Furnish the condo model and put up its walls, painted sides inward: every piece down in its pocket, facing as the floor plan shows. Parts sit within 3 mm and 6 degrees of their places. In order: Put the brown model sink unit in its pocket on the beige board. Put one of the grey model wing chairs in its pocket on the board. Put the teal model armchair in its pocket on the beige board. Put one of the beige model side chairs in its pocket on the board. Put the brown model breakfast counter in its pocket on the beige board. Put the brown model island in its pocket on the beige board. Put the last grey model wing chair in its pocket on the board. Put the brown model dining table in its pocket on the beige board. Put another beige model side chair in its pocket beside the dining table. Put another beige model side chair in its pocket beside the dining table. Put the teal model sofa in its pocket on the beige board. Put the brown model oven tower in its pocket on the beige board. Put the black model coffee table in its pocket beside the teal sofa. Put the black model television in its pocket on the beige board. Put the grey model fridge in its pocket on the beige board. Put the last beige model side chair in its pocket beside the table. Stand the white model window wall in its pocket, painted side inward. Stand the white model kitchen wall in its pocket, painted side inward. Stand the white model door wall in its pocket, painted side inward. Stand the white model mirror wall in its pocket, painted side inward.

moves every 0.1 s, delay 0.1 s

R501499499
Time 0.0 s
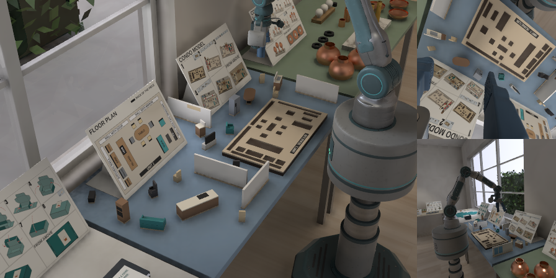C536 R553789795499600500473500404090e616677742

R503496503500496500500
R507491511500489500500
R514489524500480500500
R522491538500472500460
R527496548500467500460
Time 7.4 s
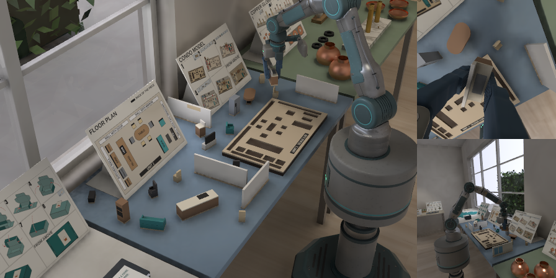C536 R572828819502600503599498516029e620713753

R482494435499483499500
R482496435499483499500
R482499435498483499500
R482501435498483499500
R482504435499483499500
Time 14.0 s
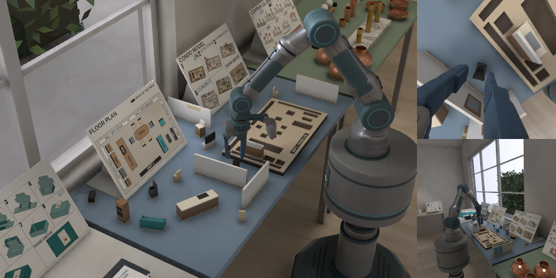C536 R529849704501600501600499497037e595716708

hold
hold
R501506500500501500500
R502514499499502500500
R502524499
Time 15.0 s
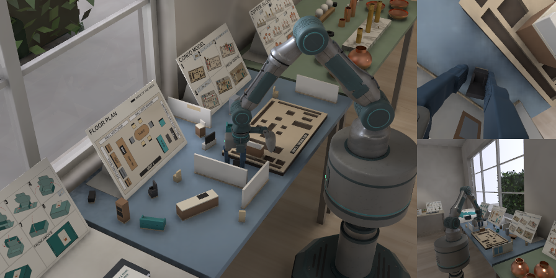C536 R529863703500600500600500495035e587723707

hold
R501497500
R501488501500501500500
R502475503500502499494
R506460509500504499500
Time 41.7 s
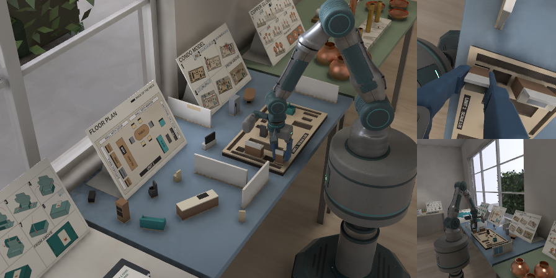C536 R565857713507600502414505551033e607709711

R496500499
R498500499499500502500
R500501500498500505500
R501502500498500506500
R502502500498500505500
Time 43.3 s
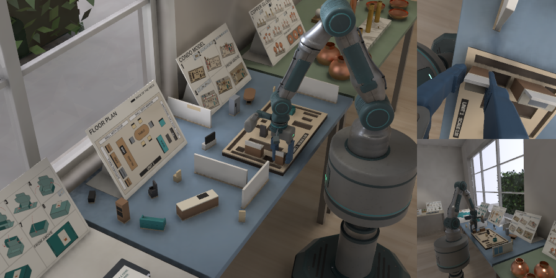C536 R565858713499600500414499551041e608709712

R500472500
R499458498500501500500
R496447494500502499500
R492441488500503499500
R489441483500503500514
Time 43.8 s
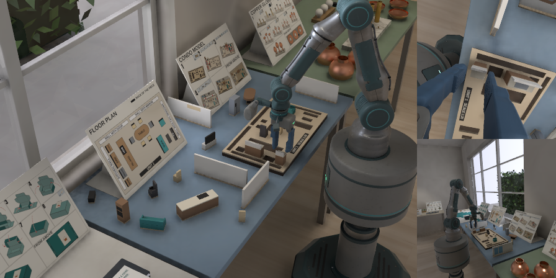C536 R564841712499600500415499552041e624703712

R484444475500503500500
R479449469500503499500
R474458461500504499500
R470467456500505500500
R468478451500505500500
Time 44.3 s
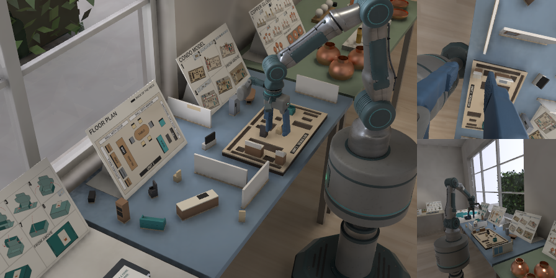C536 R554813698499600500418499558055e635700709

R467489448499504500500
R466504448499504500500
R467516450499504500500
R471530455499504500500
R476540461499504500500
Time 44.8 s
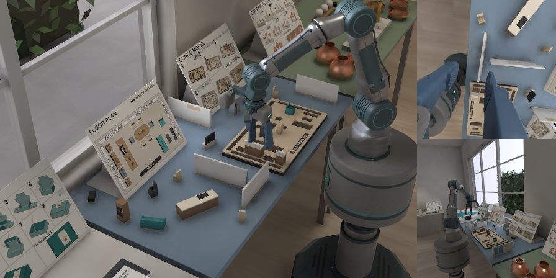C536 R536810672500600500423500564055e617706700

R482550470499503501500
R487553480499503501500
R494545489
R498533496
R501517499
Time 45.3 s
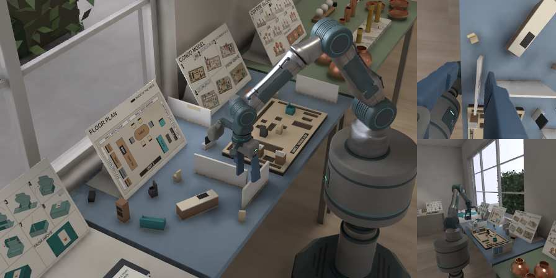C536 R527834657501600500427500568055e599717689

R501506500500501501500
hold
R501499501500500500500
hold
hold
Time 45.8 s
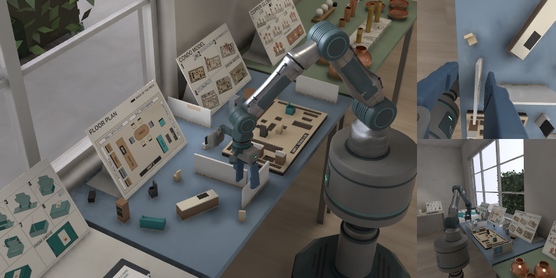C536 R527839657500600500428500569055e597718688

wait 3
R502499501
hold
R501498501
R501498501
hold
B501503497
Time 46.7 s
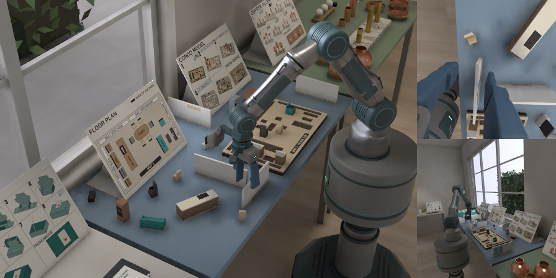C536 R527839657500600500427500569055e597718688

B502513489
B505527478
B508541467
B511551459
B512558453
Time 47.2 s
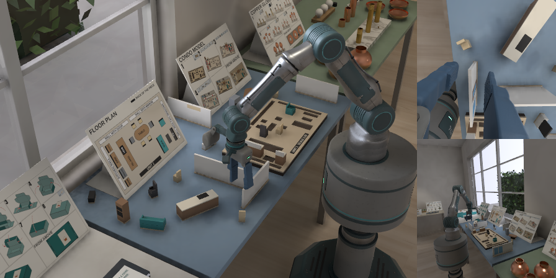C536 R520839656500600500432500573055e591718682

B513560451
B512558452
B511552457
B509543464
B506531475
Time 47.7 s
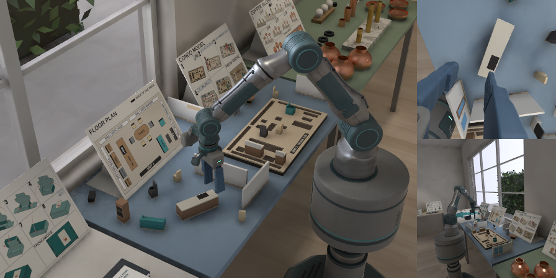C536 R497839654500600500445500584055e573718668

B503517487
hold
hold
hold
hold
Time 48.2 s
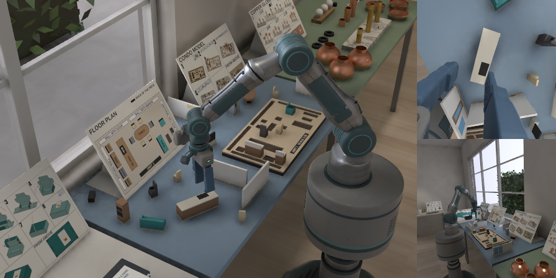C536 R491839655500600500449500586055e567718664

R493498497
R485499495
R479512493
R478526492500500501500
R485530494
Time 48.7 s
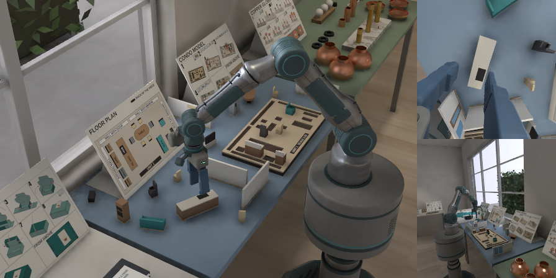C536 R485840652500600500449500586055e562722663

R494525498
R500522500
R501523501
R501524499
R502523499499499501483
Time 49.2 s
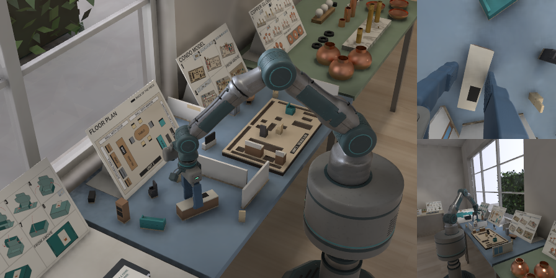C536 R481855651500600500449500586055e553730661

R502514499
R502504500500500500500
hold
R501496500
R502485501500498501493
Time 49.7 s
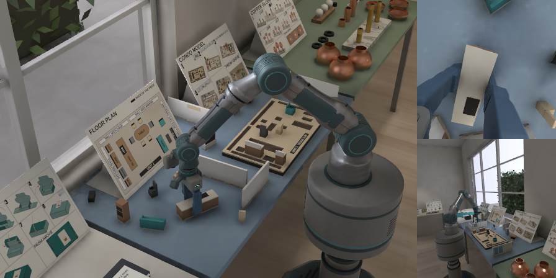C536 R481862650500600500449500586044e551733661

R504471503500494501504
R511455511499487500500
R518446520499480499500
R528447530499475500500
R535455537500472500500
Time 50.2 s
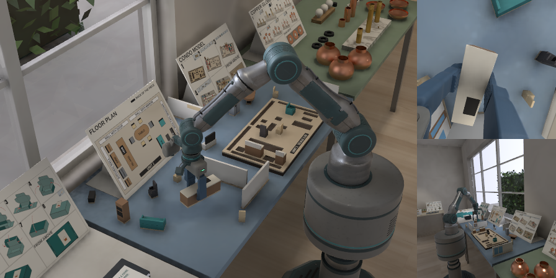C536 R485846655499600499434500575044e560723664

R541465542500470499500
R543472545500469499500
R545479548499469500500
R546483549499468500500
R547489549500468500500
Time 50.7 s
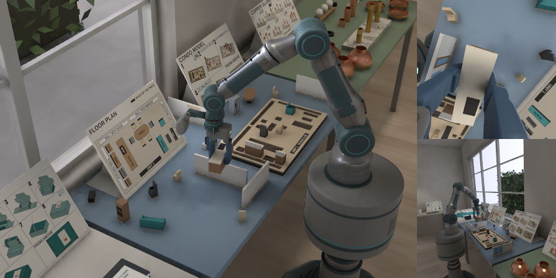C536 R505829677498600497404499529044e583708674

R548493550500468500500
R548498550500467500500
R548501550500467500500
R547507550501468500500
R547512549501469500500
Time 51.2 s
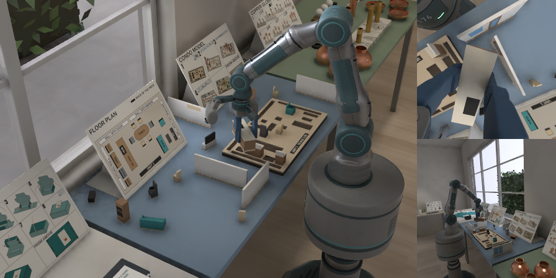C536 R530826702498600495405496470044e601702681

R545518547500470500500
R543525545500470500500
R537536539501472501500
R530544531501475501500
R519542518501482500500
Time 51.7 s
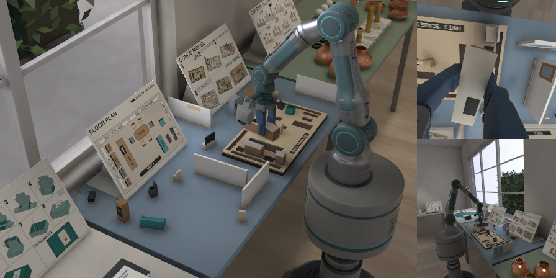C536 R552838726498600493435493424044e603703691

R508533507501490500500
R502518501
hold
R501499499
hold
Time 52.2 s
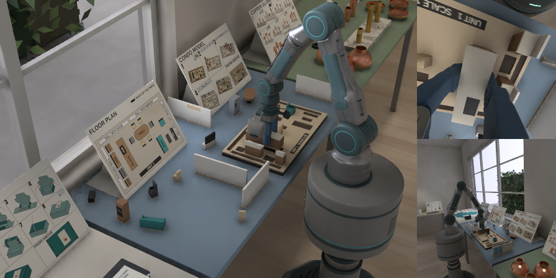C536 R557853731499600494450494414044e595708701

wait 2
R500499499
hold
R500499499
hold
R500498499
hold
R501500499
R502504499
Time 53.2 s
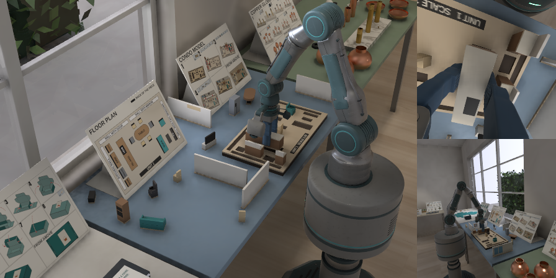C536 R557853731499600494449494414044e595708701

R503506499
R502505500501501500500
R500502500
R498500500
R498500501500500501500
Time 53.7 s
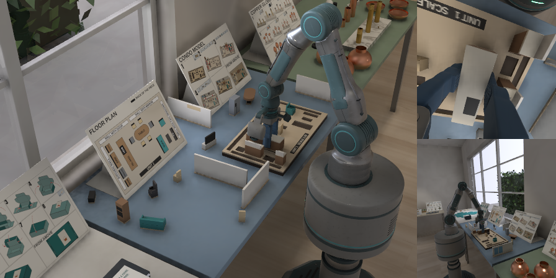C536 R557856731499600494449494414044e593709703

R500500500501500502500
R501500501
R501499502501500501500
R501499502
R501499502
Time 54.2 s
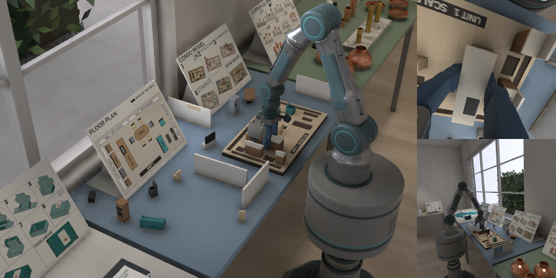C536 R557857731497600495449494414044e593709703

R501500501502500500500
R500501500503500499500
R499502499504500498500
R499502498503499498500
R499501498503499499500
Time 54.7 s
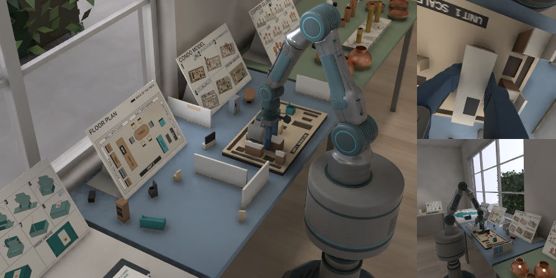C536 R557857732498600497449497414044e592710703

hold
hold
hold
R500500499499500500510
R500500499499500500508
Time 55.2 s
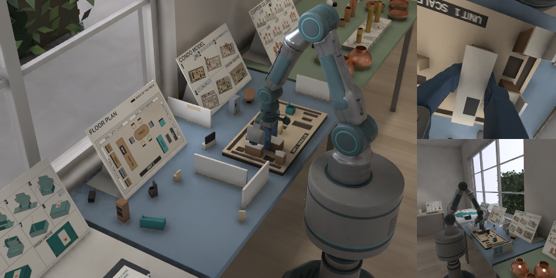C536 R557858732500600501449500414044e591710702

hold
hold
R501497499
R501495498
R500488498500499500500
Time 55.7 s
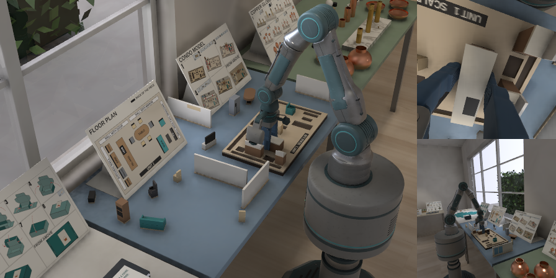C536 R557858731500600500449500414052e591710703

R499478498501498500500
R493465495501496500500
R483454489500493500500
R471452481500489500500
R460458474500487500500
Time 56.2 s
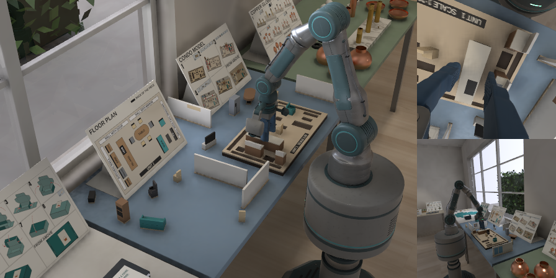C536 R553844729499600501454500411052e599705693

R452466470499487499500
R448474468499486499500
R447480466499486500486
R446484465499485501500
R445488464499485501500
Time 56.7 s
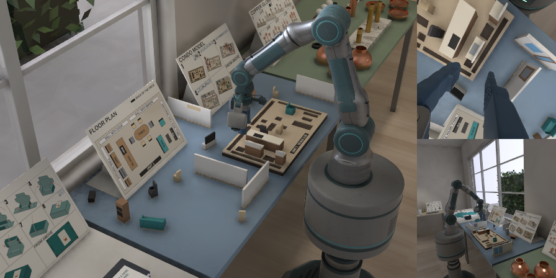C536 R528828714500600501477501403052e596704685

R444492464499485500500
R443495464499485500500
R443498464499485501500
R444501464499485501500
R445504465499485501500
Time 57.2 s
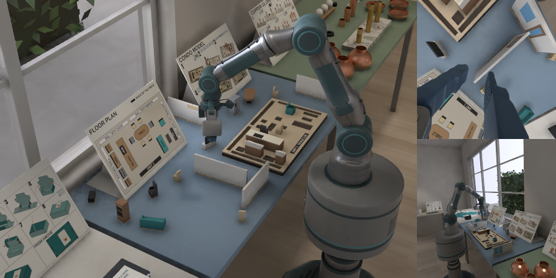C536 R498823695501600501504501400038e579711681

R444508465500485501500
R444511465500485501500
R446516466499486500500
R447521467499486501500
R451528469499486501500
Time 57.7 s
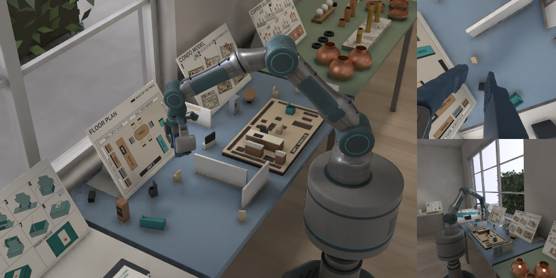C536 R472827679501600501528501404038e556727674

R456536472500487501500
R467539480500489501500
R482536488500492501500
R494524496499496502500
R499511499
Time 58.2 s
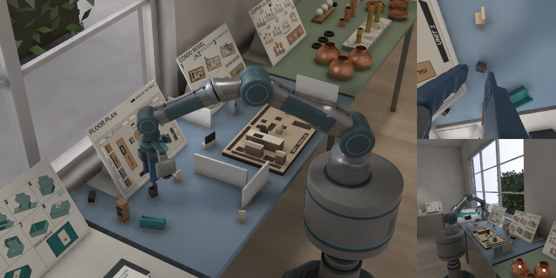C536 R449845665501600501550500413038e538750668

hold
R501500500500500500500
hold
hold
R502505500
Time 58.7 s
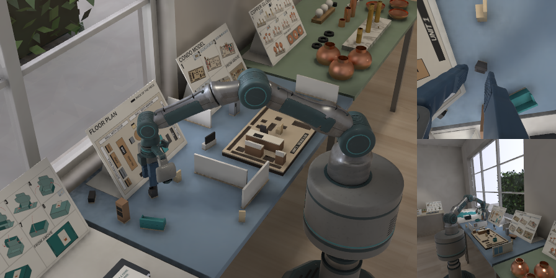C536 R448848665500600500551500414038e537751668

R503514500
R503524500
R502529501
R502528502
R501521502500501501483
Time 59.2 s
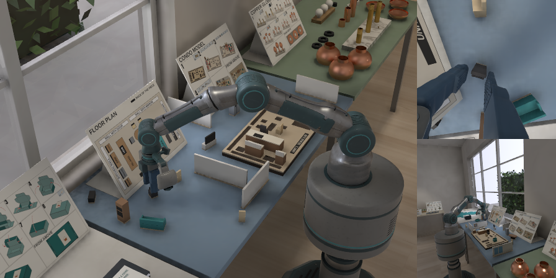C536 R448858664501600500551500414038e535755668

R501510501
hold
hold
hold
hold
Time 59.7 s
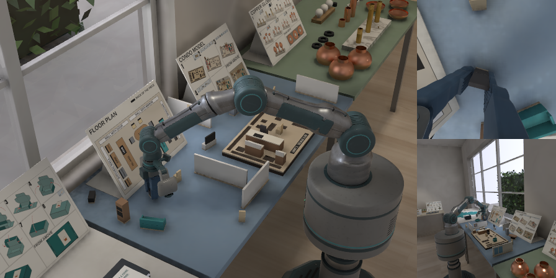C536 R448864665500600500550500413026e534757668

R501496501500500500494
R502486501500499500500
R503472503
R511457510499498500500
R521449518499497499500
R530449528499496499500
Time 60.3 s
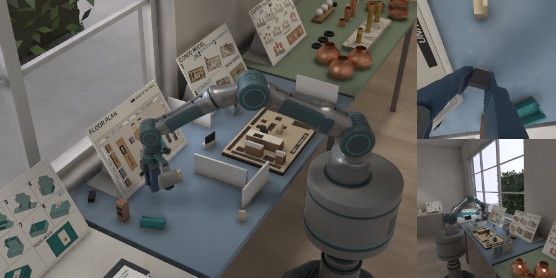C536 R450854667500600500551500414026e538751669

R536456534499495499500
R541464539499495499500
R544470541499496499500
R546475543500496499500
R547479544500495499500
